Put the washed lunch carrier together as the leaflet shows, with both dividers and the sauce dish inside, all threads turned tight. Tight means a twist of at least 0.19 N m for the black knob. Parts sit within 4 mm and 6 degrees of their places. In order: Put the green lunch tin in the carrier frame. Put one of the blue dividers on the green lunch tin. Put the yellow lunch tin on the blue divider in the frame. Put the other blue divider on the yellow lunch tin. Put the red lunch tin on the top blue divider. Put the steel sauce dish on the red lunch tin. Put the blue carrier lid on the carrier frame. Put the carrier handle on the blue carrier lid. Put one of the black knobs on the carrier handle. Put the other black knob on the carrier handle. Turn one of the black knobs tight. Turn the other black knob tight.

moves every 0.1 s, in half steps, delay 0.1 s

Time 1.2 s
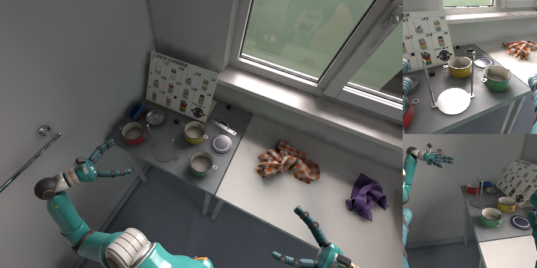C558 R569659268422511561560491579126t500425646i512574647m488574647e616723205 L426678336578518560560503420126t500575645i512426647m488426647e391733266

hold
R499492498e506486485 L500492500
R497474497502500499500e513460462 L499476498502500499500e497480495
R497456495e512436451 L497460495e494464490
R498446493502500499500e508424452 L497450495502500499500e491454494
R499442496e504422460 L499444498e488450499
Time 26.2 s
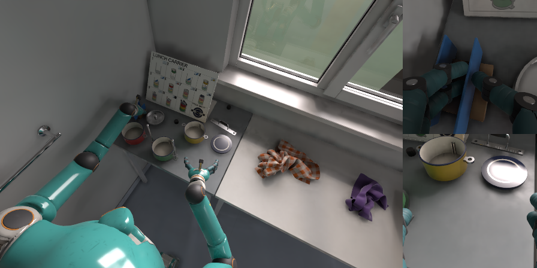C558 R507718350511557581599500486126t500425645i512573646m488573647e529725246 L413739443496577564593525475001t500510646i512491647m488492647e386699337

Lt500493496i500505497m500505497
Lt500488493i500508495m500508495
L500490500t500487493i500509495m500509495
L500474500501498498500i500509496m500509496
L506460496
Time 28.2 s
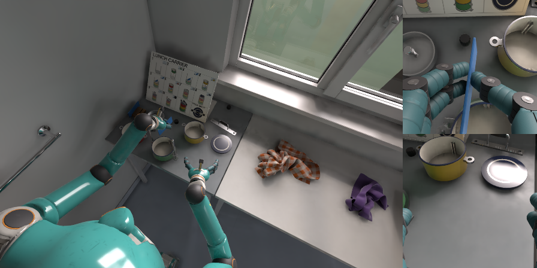C558 R507718350511557581599500486126t500425645i512573646m488573647e529725246 L460714395524581553588505453000t500508645i512493646m488493646e399712323

L480534425496508494500
L482526450497506496500
L487518472
hold
L498502499
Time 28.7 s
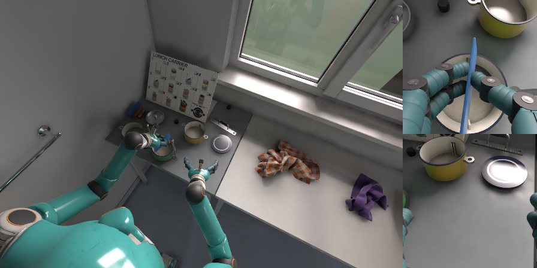C558 R507718350511557581599500486126t500425645i512573646m488573647e529725246 L456721379531581550585500447000t500508645i512493646m488493646e393722315

hold
hold
L502502501502498501500
L502502501503496504500
L501504498502496505500
L501504498502496505500
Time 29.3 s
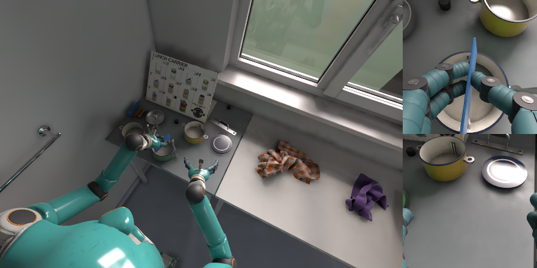C558 R507718350511557581599500486126t500425645i512573646m488573647e529725246 L456722379529581551586502449000t500508645i512493646m488493646e394722315

L502504501504496506500
L502504501504494506500
L501504498504494506500
L501504498505496504500
L501502498505496504500
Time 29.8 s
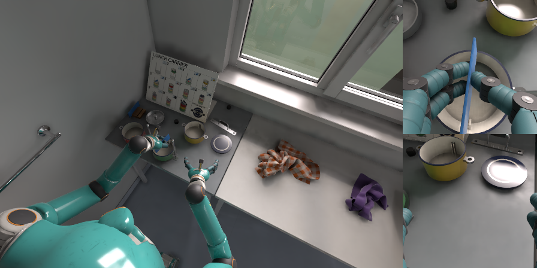C558 R507718350511557581599500486126t500425645i512573646m488573647e529725246 L456723379522580555588509453000t500508645i512493646m488493646e395722314

L501504498502496505500
L502508501502496505500
L502514501
L500518500502498501500e491504496
L501518498
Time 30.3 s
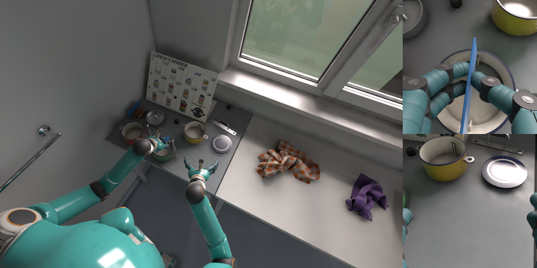C558 R507718350511557581599500486126t500425645i512573646m488573647e529725246 L456725379517580558589513456000t500508645i512493646m488493646e395722314

L500512500500500500500
hold
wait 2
L500500500
L498504499
L498508499
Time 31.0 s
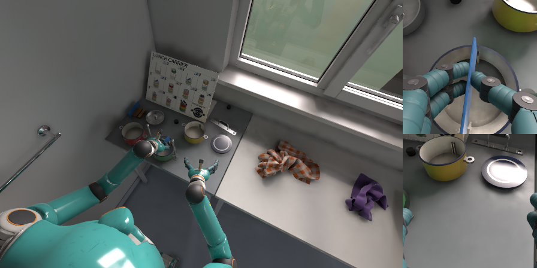C558 R507718350511557581599500486126t500425645i512573646m488573647e529725246 L456727379517580558589513456000t500508645i512493646m488493646e394723313

L500510500
L500516500
L501524498
L500530500
L502530501
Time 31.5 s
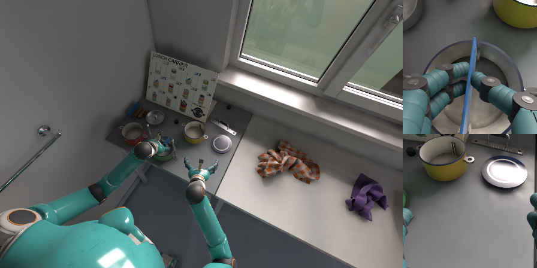C558 R507718350511557581599500486126t500425645i512573646m488573647e529725246 L456731379517580558589513456000t500508645i512493646m488493646e393724312

L500526500
L500518500
hold
hold
hold
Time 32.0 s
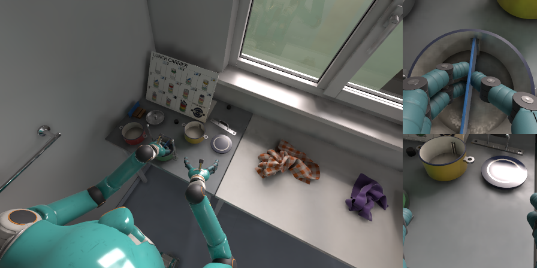C558 R507718350511557581599500486126t500425645i512573646m488573647e529725246 L456737379517580558589513456000t500508645i512493646m488493646e392726309

R514498504496506505500 Lt500494497i500505498m500505498
R532498508489512508500 L500498500t500501500i500501500m500501500
R554496512482522516500 Lt500502500i500498500m500498500
R570494515476530522500e509472553 Lt500502500i500497500m500497500
R575492515473538525500e508466563 Lt500503500i500496500m500496500
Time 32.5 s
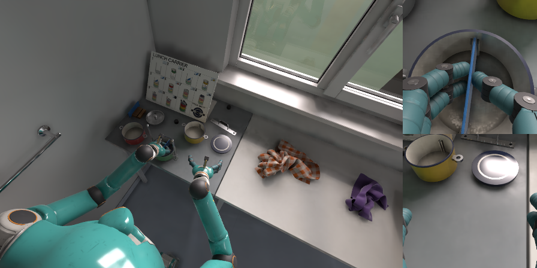C558 R514718352515564575597505477126t500425645i512573646m488573647e529723251 L456737379517580558589513456001t500510645i512492646m488492646e392726309

R575492515469544523500e500462571 L500498500i500496500m500496500
R570492515470546521500e496456571 L500486500t500503500
R570494515471548520500e497450569 L500472500t500502500i500497500m500497500
R571496513470550517500e498446565 L496464498t500502500
R572496516472552513500e500440566 L490460498503500499500
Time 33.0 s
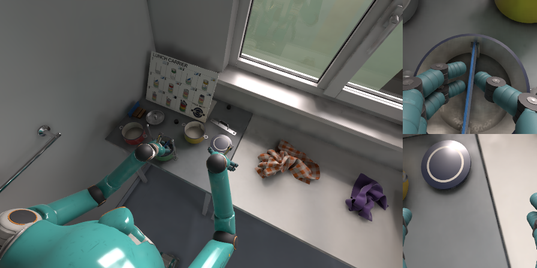C558 R534716355523585547577513438126t500425645i512573646m488573647e529712269 L456734379517580558589513456009t500514645i512487646m488487646e393725310

R573494519474550508500e501434560 L472460494508500493500
R572496516478544505500 L452466489511502485500
R557494511485532504500 L436470490516502479500e428530471
R539498507490520502500 L428474493520504476500e416532463
R521498503496510500500 L428476499519504478500e419526460
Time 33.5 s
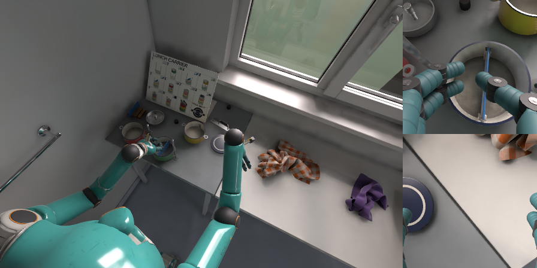C558 R553715359527595514542501409126t500425645i512573646m488573647e530694285 L445723377527570566589507456012t500515645i512486646m488486646e379730306

L436478505517504482500e429518463
L451484510513502486500e446510473
L466490511509500491500
L483494508
L495498502501500498500
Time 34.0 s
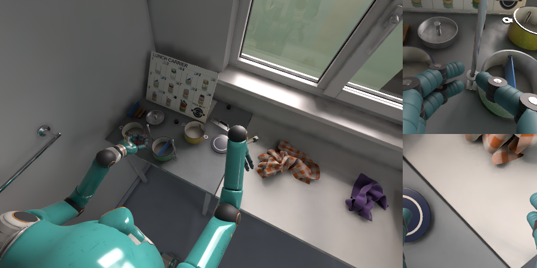C558 R555715359528595512540500408126t500425645i512573646m488573647e530693285 L432718379538557573589500454012t500515645i512486646m488486646e367733299

hold
hold
B500500501
B499498508
B498496520
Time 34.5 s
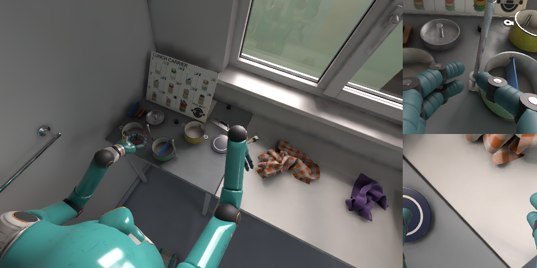C558 R554715360528595512540500409126t500425645i512573646m488573647e530693286 L431718379538557573589500454012t500515645i512486646m488486646e366733298

B497494535
B495492549
R500500500 B494490559
B494489566
B494488570
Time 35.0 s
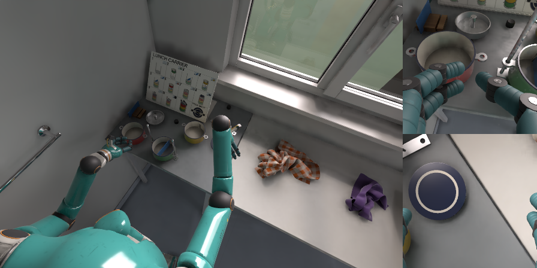C558 R533715377525595517557500418126t500425645i512573646m488573647e523693300 L408718372523557579596500472012t500515645i512486646m488486646e360733281

B494488572
B494488570
B494489564
B495491555
B496493545
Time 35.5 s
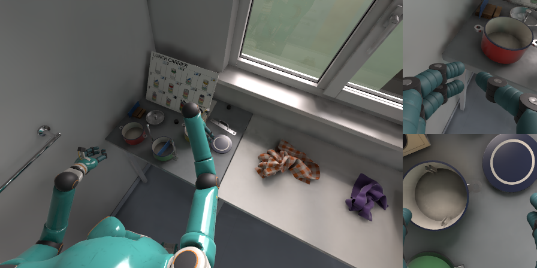C558 R500715394520595523576500435126t500425645i512573646m488573647e510693317 L381718357503557582600500497012t500515645i512486646m488486646e357733257

B497495533
B498497518
hold
hold
hold
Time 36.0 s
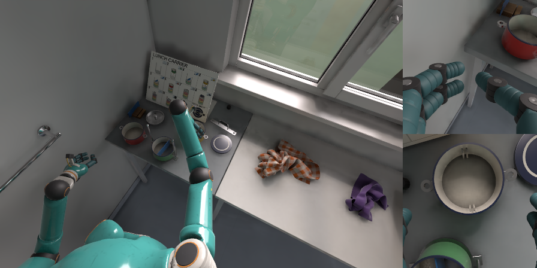C558 R491715397518595524580500440126t500425645i512573646m488573647e506693320 L374718352497557582600500504012t500515645i512486646m488486646e357733251

hold
hold
E499500
E486499
E460497
E427495
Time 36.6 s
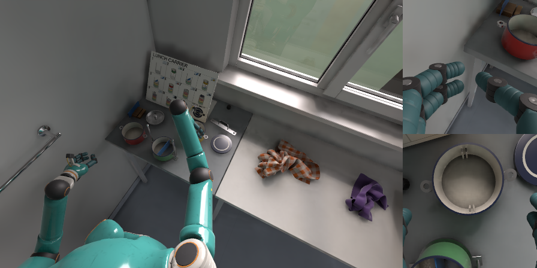C558 R491715397518595524580500440126t500425645i512573646m488573647e506693320 L374718353497557582600500504012t500515645i512486646m488486646e357733251

E395492
E372491
E360490
E361490
E373491
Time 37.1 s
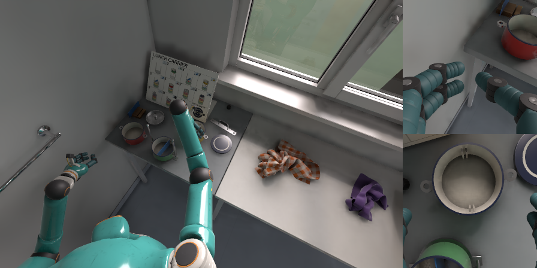C558 R491715397518595524580500440126t500425645i512573646m488573647e506693320 L374718353497557582600500504012t500515645i512486646m488486646e357733251

E398493
E433495
hold
hold
hold
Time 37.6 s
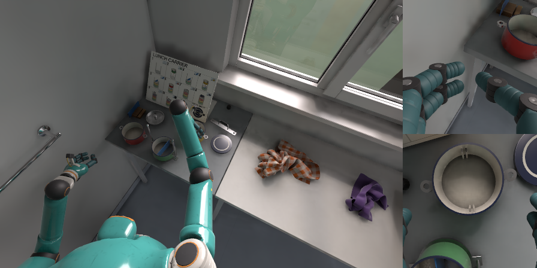C558 R491715397518595524580500440126t500425645i512573646m488573647e506693320 L374718353497557582600500504012t500515645i512486646m488486646e357733251

hold
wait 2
R500502500
R500510500
R502522498
R502538498
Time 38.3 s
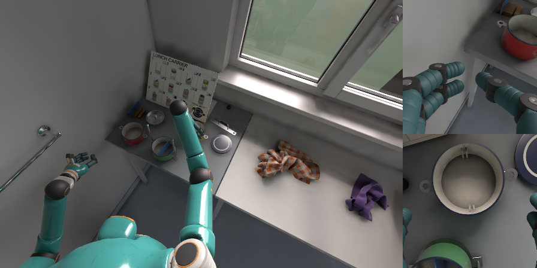C558 R492718396518595524580500440126t500425645i512573646m488573647e506694319 L374718353497557582600500504012t500515645i512486646m488486646e357733251

R502546498
R504540497
R502526500502500500500
R500514500
hold
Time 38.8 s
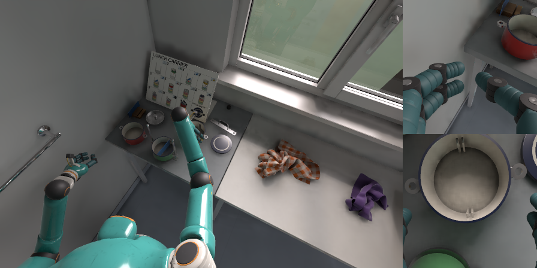C558 R492727396518595525580500440126t500425645i512573646m488573647e507699317 L374718353497557582600500504012t500515645i512486646m488486646e357733251

hold
R500514500
R500530502
R500548502500502498500
R502556502
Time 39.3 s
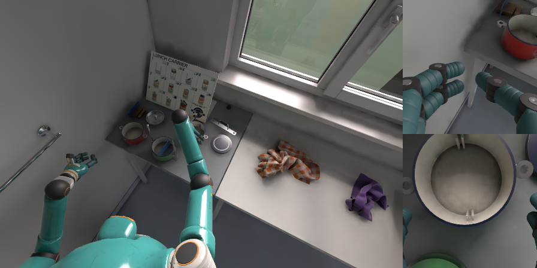C558 R492731396519595525580500440126t500425645i512573646m488573647e506700316 L374718353497557582600500504012t500515645i512486646m488486646e357733251

R505552507
R508534515500500500500
R511520521
R513508520
R510502513
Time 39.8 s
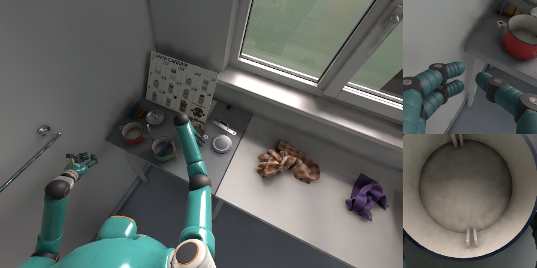C558 R494741400519595524579499439126t500425645i512573646m488573647e505701316 L374718353497557582600500504012t500515645i512486646m488486646e357733251

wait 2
Rt500501501
Rt500505500i500495500m500496500
R500500502500502500500t500513500i500487500m500488500
R502500502500504502500i500487500
R500498502t500510500i500495500m500490500
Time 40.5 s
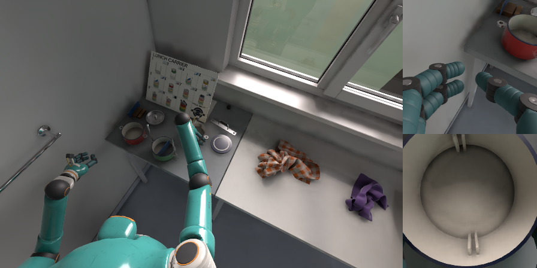C558 R495741401519595524579500438114t500434646i512564647m488565647e505700316 L374718353497557582600500504012t500515645i512486646m488486646e357733251

Rt500496500i500501500m500496499
Rt500498501i500496501m500499500
Rt500504502i500489502m500497501
Rt500513503i500486502m500492502
Rt500515503i500486502m500490502
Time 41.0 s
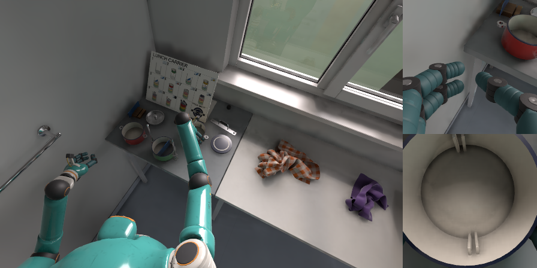C558 R495741401519595524578500438111t500433646i512563646m488559647e505700316 L374718353497557582600500504012t500515645i512486646m488486646e357733251

Rt500514502i500484501m500490500
Rt500515501i500483501m500492500
hold
R500498500t500515502
R500492500500498500500
R500486500500496500500
R502488500500490500500
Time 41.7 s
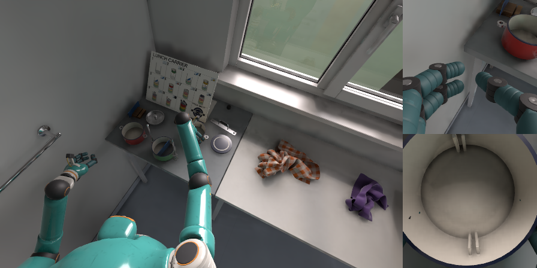C558 R495740401519595524579500439106t500436646i512562646m488555647e505700316 L374718353497557582600500504012t500515645i512486646m488486646e357733251

R504494497500484500500
R506498497500478500500
R506498497500474500500
R506498497500472500500e527506492
R504498497500472500500
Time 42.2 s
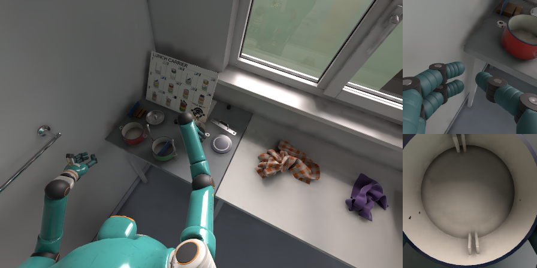C558 R496739401514595527589500455106t500436646i512562646m488555647e510702315 L375718353497557582600500504012t500515645i512486646m488486646e357733251

R506500497500474500500
R504500499502474500500
R504500499500478500500
R504500497500484500500
R502508498500490500500
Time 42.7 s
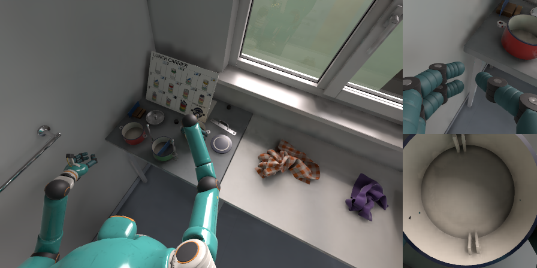C558 R497739401508595530597500475106t500436646i512562646m488555647e514703314 L375718353497557582600500504012t500515645i512486646m488486646e357733251

R502514500
R500510500500498500500
hold
hold
hold
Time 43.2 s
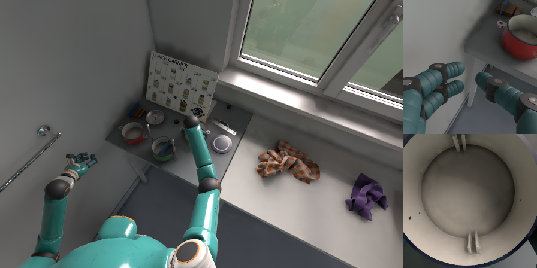C558 R497741400506595530598500480109t500434645i512564646m488557648e515703313 L374718353497557582600500504012t500515645i512486646m488486646e357733251

Rt500507501i500492501m500496500
Rt500501500i500500501m500500501
Rt500498500i500501500m500502500
Rt500497500i500503500m500503500
Rt500496500i500503500m500503500
Rt500493500i500507500m500510500
Rt500493500i500508500m500513500
Rm500512499
hold
Ri500500501
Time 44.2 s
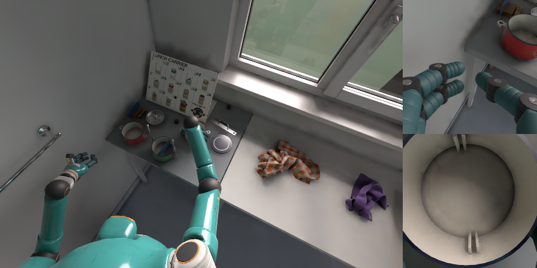C558 R497741400506595530598500480126t500425645i512573646m488571647e515703313 L374718353497557582600500504012t500515645i512486646m488486646e357733251

R500500500504500499500
R500500500508500499500t500501500m500501500
R500500498516500498500
R499500496525498494500
R499502494533498493500
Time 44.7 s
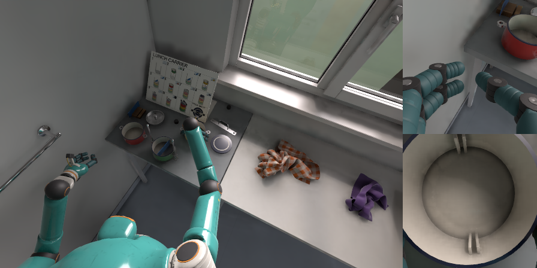C558 R497741400508592539598500480126t500426645i512573647m488573647e518709308 L374718353497557582600500504012t500515645i512486646m488486646e357733251

R499500496535498493500
R499500496535498493500
R500502498538498495500
R500506498536498495500e521532451
R500504500535498493500
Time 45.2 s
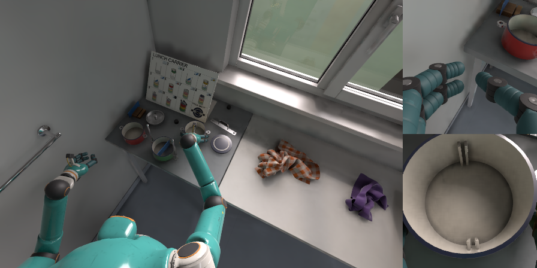C558 R497741400512573567598501482126t500426645i512573647m488573647e523720294 L374718353497557582600500504012t500515645i512486646m488486646e357733251

R502504500535498493500
R500508500535498493500
R500504500529498494500
R500502500520498497500
R500502500512500498500
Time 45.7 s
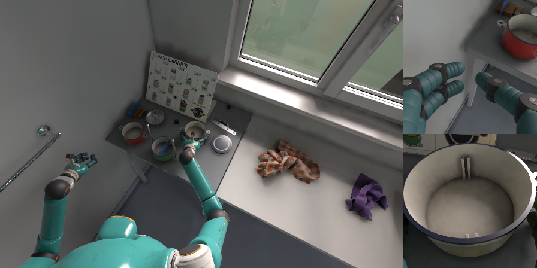C558 R498741401514549586599500484126t500426645i512573647m488573647e524726284 L374718353497557582600500504012t500515645i512486646m488486646e357733251

hold
hold
hold
R504500499t500509500i500492500m500492500
R504502499t500512500i500488500m500488500
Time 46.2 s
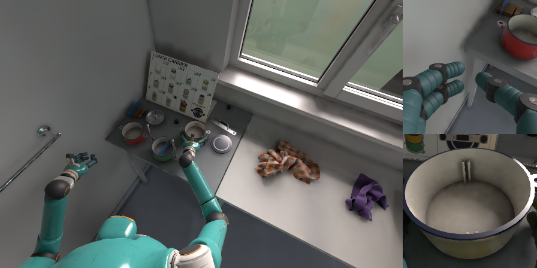C558 R498742401515546588599500484126t500428646i512571647m488571647e524727283 L374718353497557582600500504012t500515645i512486646m488486646e357733251

R502502502502502500500t500511500
Rt500503501i500501500m500501500
R500500500500500500500t500504503i500497502m500499502
Rt500513504i500489503m500491503
R502500500t500520503i500483503m500484503
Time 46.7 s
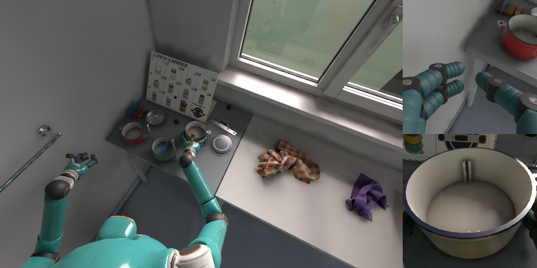C558 R498742401515545588599500483111t500436647i512565648m488564648e524727283 L374718353497557582600500504012t500515645i512486646m488486646e357733251

hold
Rt500521501i500483502m500485501
Ri500482502
Rm500484501
R500498500
R499484496e509496505
R499468494e513492506
R497452492e509492509
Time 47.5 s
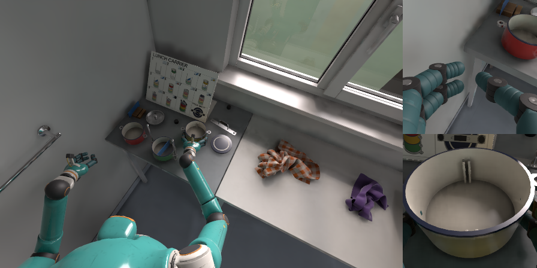C558 R498740400515545588599500483109t500437647i512563647m488562648e525726284 L375718353497557582600500504012t500515645i512486646m488486646e357733251

R496438488500502500500e506492511
R494422483500504500500e500490516
R489406481500506500500e495486525
R483400478500508500500e485482534
R475404477500510500500e475480542
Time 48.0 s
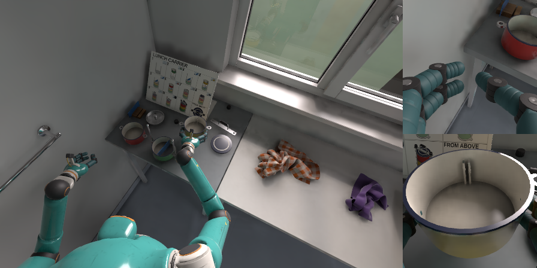C558 R497722396517545587598500480109t500437647i512563647m488562648e526724287 L375717353497557582600500504012t500515645i512486646m488486646e357733251

R464404477500512500500e462478548
R456410474500512500500e451476551
R446414471500514500500e441472553
R435424469500514500500e430468552
R426436464500516500500e424466547
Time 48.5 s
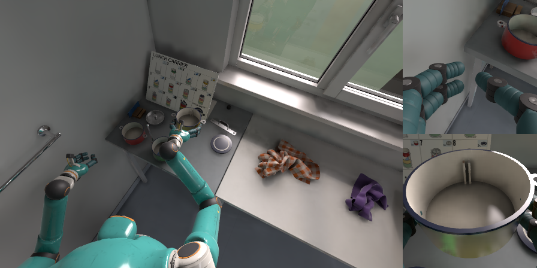C558 R487697389527546585595500470109t500437647i512563647m488562648e515718300 L375718353497557582600500504012t500515645i512486646m488486646e357733251

R418452461500518500500e406476533
R411468458500518500500e380492507
R407490454500518500500e368506478
R415518453502518498500e380518450
R425546456502518498500e397528429
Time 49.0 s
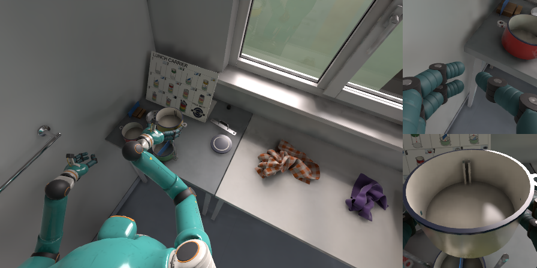C558 R462686376541546579588500453109t500437647i512563647m488562648e480715302 L374718353497557582600500504012t500515645i512486646m488486646e357733251

R446566463502516500500e420536416
R468572472502512500500e451534426
R485560482i500484502m500485502e483526452
R495542491500504500500
R499520496
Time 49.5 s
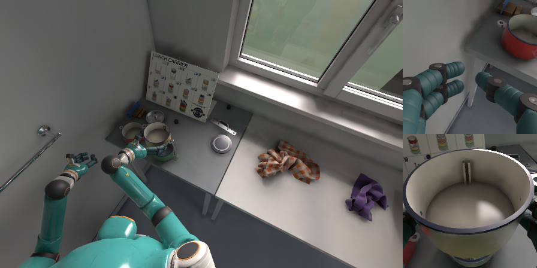C558 R452703368550545574583500444109t500437647i512563647m488562648e468722286 L374718353497557582600500504012t500515645i512486646m488486646e357733251

hold
hold
hold
R501488504504500497500
R501476508507500495500
R507478519505500495500
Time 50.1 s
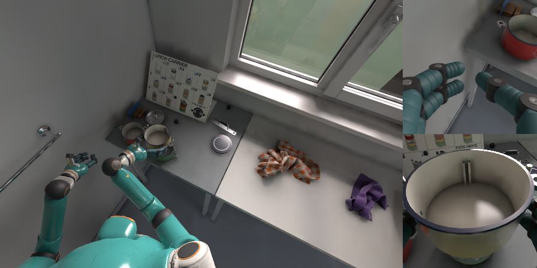C558 R452703368551544574582500443109t500437647i512563647m488562648e468722286 L375718353497557582600500504012t500515645i512486646m488486646e357733251

R514490526503500495500
R511502519
R505510509
R502514502
R500516500
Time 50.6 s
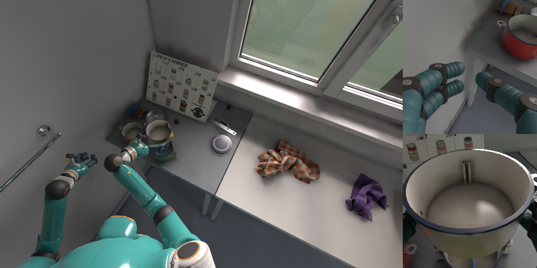C558 R454702373552541575582500443109t500437647i512563647m488562648e470721288 L374718353497557582600500504012t500515645i512486646m488486646e357733251

R500520500
R500530500
R500548500
R500564498e518518481
R500570498
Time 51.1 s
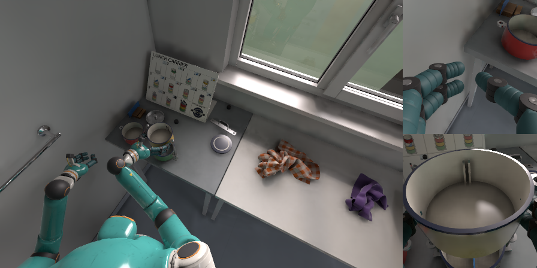C558 R454710373552541575582500443109t500437647i512563647m488562648e471724285 L374718353497557582600500504012t500515645i512486646m488486646e357733251

R500564500
R500548500
R500530498
R500520498
R500516500
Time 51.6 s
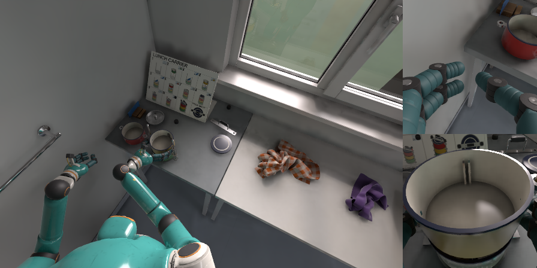C558 R454725373552541575582500443109t500437647i512563647m488562648e475728280 L374718353497557582600500504012t500515645i512486646m488486646e357733251

R500508500
hold
hold
Rt500516502i500489502m500488502 L502500488498500500500t500501500
Rt500505501i500496501m500496501 L502498471494502501500
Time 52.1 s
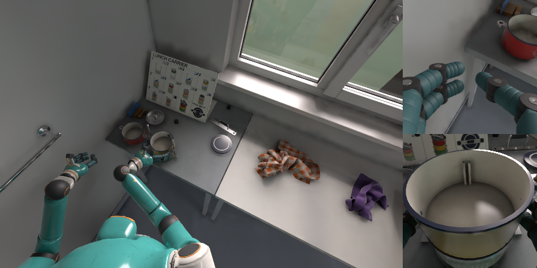C558 R454727373552540575582500443109t500437647i512563647m488562648e475728280 L374718352497557582600500504012t500515645i512486646m488486646e357733251

R500500500t500499500i500501500m500501500 L506498453490502499500
Rt500498500i500502500m500502500 L506500441486502500500
Rt500497500i500503500m500503500 L505500449488502500500
R500500498t500497500i500503500m500503500 L503500465
R492500487t500497500 L501502482496500501500
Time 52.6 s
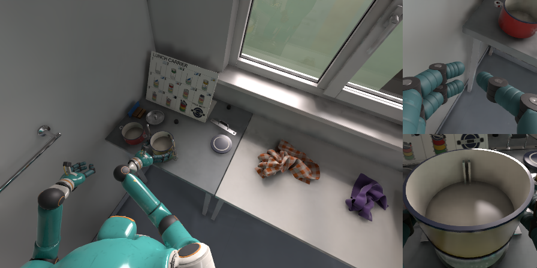C558 R454727373552541575582500443117t500432646i512567647m488565647e475728280 L376718339499564576600500502013t500516645i512486646m488486646e357734247

R484496474m500502500
R481480468498496500500m500502500 L500498500
R481462468494490501500t500499499i500501499m500502499
R485438476490480503500e500500502
R488420486488472504500e502494514
